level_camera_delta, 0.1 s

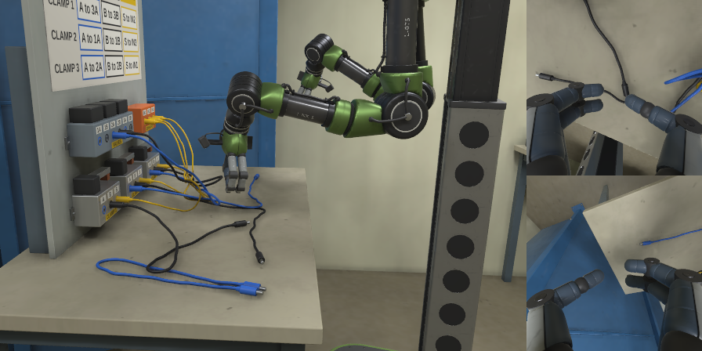R 126 183 1637, -33 94 8, -27 -1 -96, 26, tips 0 -22 130, 12 21 130, -12 21 131. L -72 306 1051, -6 99 -14, -28 12 95, 26, tips 0 22 129, 12 -21 131, -12 -21 131. Base. Camera 405, 0 25 97, 100 -1 0

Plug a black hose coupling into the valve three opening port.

R500500500500500500499t500500500i500500500m500500500 L510517517520474482499t500500500i500500499m500500500
